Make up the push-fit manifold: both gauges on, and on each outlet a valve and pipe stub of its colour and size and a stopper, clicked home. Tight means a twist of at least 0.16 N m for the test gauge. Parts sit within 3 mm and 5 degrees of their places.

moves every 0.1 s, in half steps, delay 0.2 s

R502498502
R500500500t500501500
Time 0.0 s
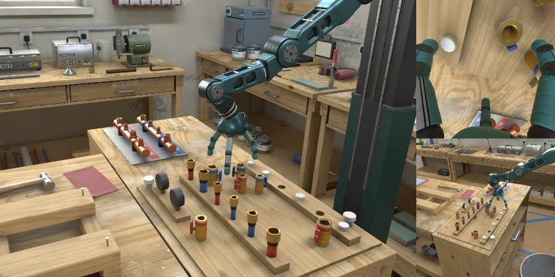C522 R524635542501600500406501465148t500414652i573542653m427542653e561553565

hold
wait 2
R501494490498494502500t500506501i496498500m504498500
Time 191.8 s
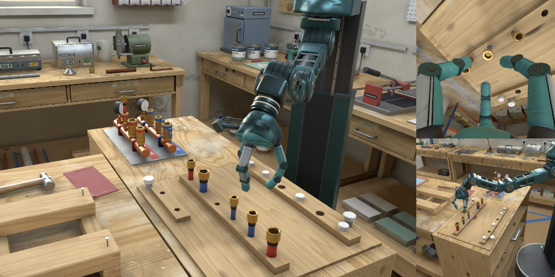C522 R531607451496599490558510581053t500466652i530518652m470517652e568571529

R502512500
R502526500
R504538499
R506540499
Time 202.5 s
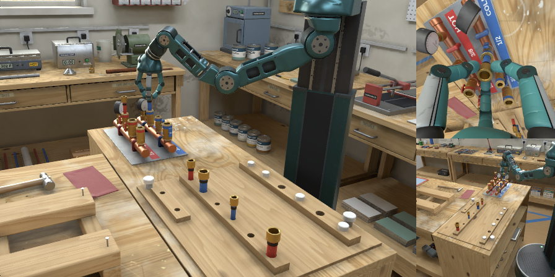C522 R449608623495600502589505456022t500480651i516509652m483510652e522588611

R498450484500498500500t500489501
R493444463500494500500i508505501m492504501
R488454431500490498500
R489468405498488498500
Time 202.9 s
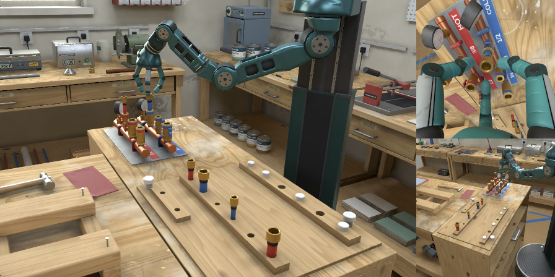C522 R448601622496600502590505456047t500468652i527516652m473516652e520585611

R491482390498486498500
R494492388500486500500
R500496387500484500500
R504500386498484498500
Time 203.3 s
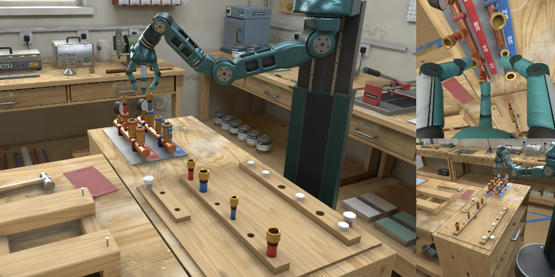C522 R446595602497600500593503464050t500467652i529517653m471517653e518578602

R508502388498484498500
R513504389498486500500
R517506389500486500500
R521508390500484498500
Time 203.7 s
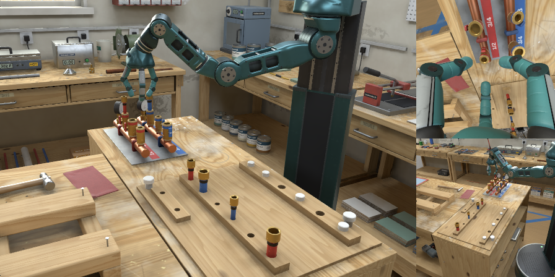C522 R447595579498600500597502475050t500467652i529517653m471517653e519575589

R525510391500484498500
R529510393498486500500
R533512392498486500500
R535512394500484500500
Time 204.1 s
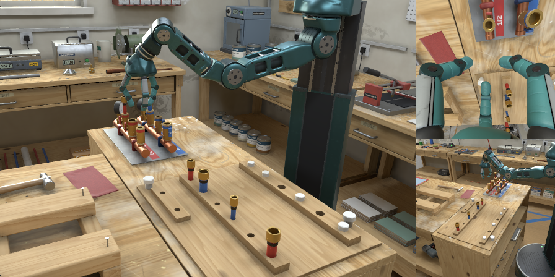C522 R452597556498600499599502486050t500467652i529517653m471517653e522574577

R542512395500484498500
R546512399500484498500
R549514402500484498500
R553516402500484500500
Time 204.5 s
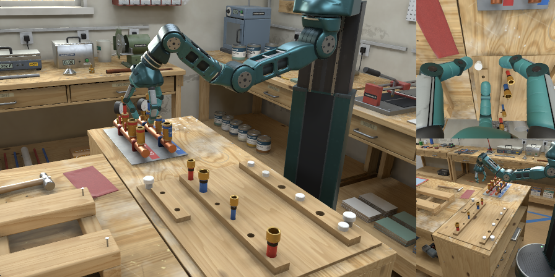C522 R460600535499600499600501497050t500467652i529517653m471517653e527574565

R555516403500486500500
R559518407500486500500
R564516408498484500500
R566518412500484498500
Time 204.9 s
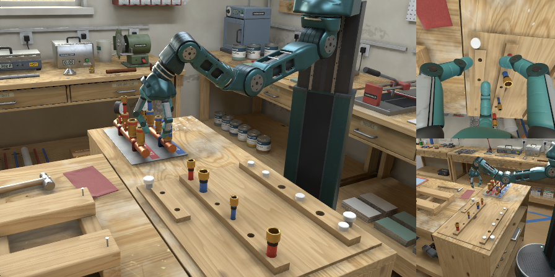C522 R471603515499600500600501507050t500467652i529517653m471517653e534574555

R569518414500484498500
R573518417500484500500
R578520420500484500500
R578520422500486500500
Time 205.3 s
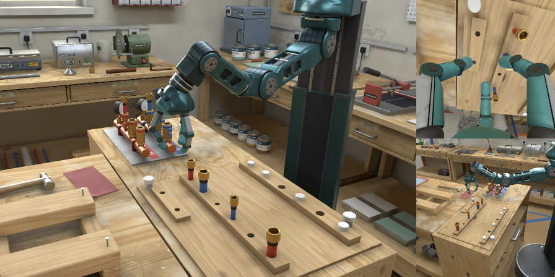C522 R485606497500600499598500519050t500467652i529517653m471517653e542574546

R580520426500486500500
R585520429500484500500
R584522434500484500500
R580522440500486500500
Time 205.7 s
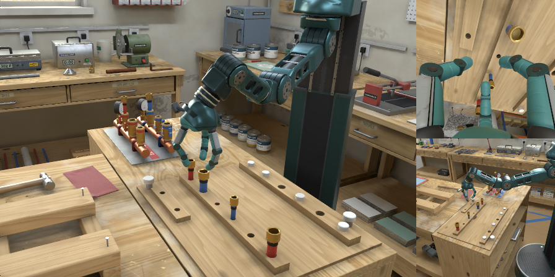C522 R502611481500600500596500529050t500467652i529517653m471517653e552575539

R570520452500488498500
R555518464500490498500
R537514477498494500500
R524510486498496500500
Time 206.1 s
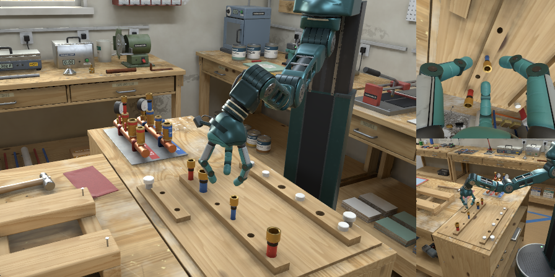C522 R518615470500600500592500538050t500467652i529517653m471517653e562576534

R511506494
hold
hold
hold
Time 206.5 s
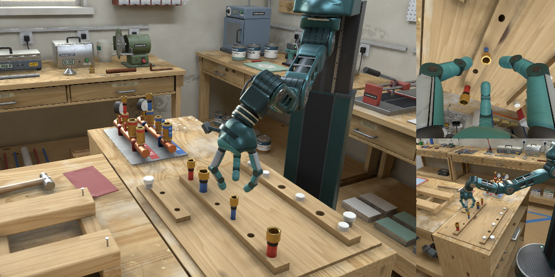C522 R522617467500600499591500541050t500467652i529517653m471517653e565578532

R498516502t500504500i496497500m505497500
R498534502
R500546502502500500500t500504500i496497500
R500546502t500504500i495497500m505497500
R500536500t500504500m505497500
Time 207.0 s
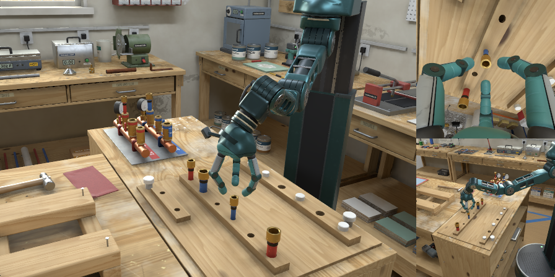C522 R522621468500600500591500541042t500471652i526515653m475515653e565579533

R500526500t500504500i495497500m505497500
R500514500t500504500i495497500m505497500
R500508502t500504500i495497500m505497500
Rt500504500i495497500m505497500
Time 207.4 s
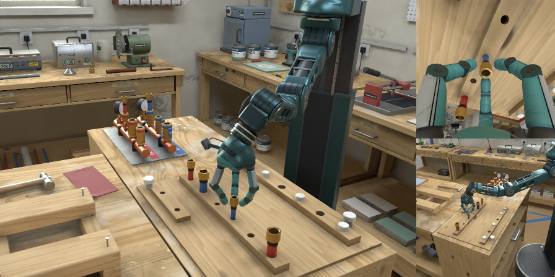C522 R522628468500600500591500541032t500475652i521512653m480512653e565582534

Rt500504500i495497500m505497500
R500500500t500504501i495497500m505497500
Rt500504501i495497500m505497500
Rt500501500i498499499m502499499
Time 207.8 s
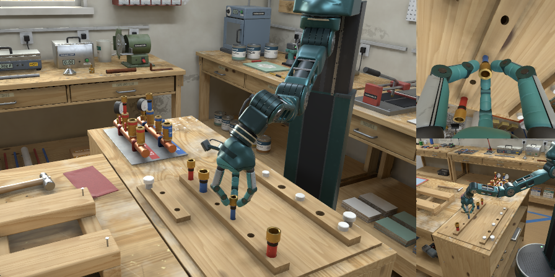C522 R522629468500600500591500541020t500480652i516509653m485509653e566582534

Rt500513493i482490489m518490489
Rt500526484i468481474m533481473
Rt500534476i459477461m541476460
hold
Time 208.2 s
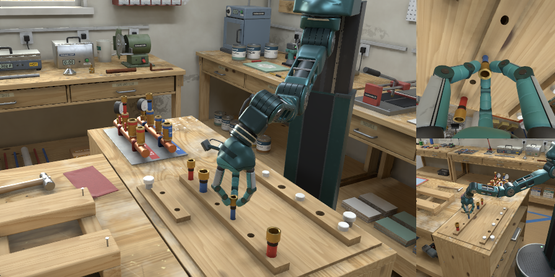C522 R522629468500600500591500541016t500483652i514508652m487508653e566582534

Rt500531478i462478463m541476460
R500496500i462478464
R498482500m541477461
R496468503
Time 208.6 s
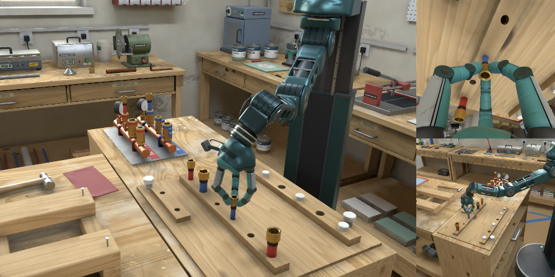C522 R522629468500600500591500541013t500485651i512507651m487508652e566582534

R483456510500504500500
R465452523500508502500
R439458543500514502500t500530480i462479464m541476460
R424468559500518500500
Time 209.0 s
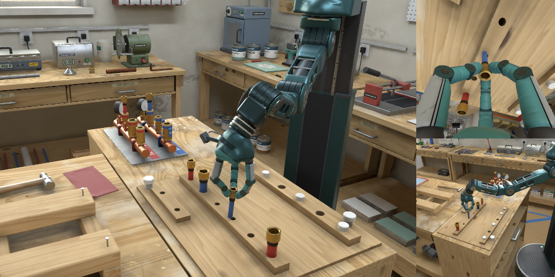C522 R520622469500600500592500539013t500485651i512507651m487508653e565581534

R415474569500520500500
R417476572500520500500
R422476576502520502500
R424476577502520502500i461479464
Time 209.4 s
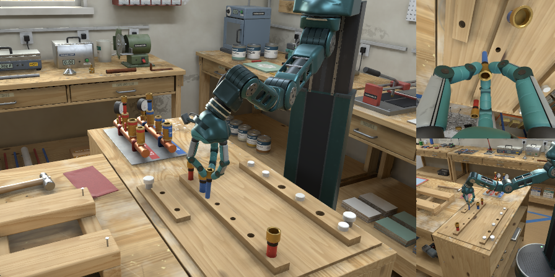C522 R504616481500600500596500527013t500485651i512507651m487508653e557579538

R427476581500520500500i461479464
R429478585500520500500i461479464
R434480588502520500500i461480464
R438480590502520502500i461480464
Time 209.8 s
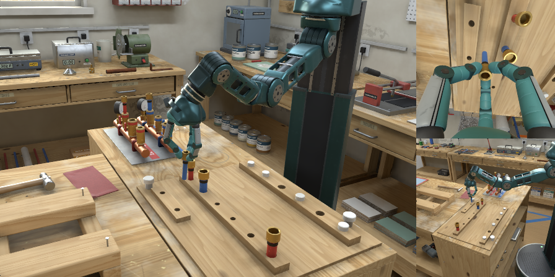C522 R489611497500600500599500513013t500485651i512507651m487508653e547579544

R440480591500520502500i461480464m541477459
R445482595500520500500i461480464
R449480598500520500500i461480464
R454480600502520500500i461480464
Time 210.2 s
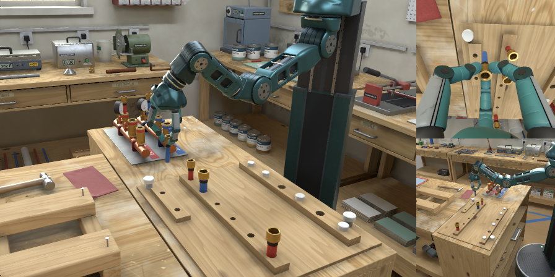C522 R476607515499600501600501499013t500485651i512507651m487508652e539580552

R456482601502522500500i461480464m541477459
R460480603500522500500i461480464m541477459
R464482604500520500500i461480464m541477459
R470482605500520500500i461480464m541477459
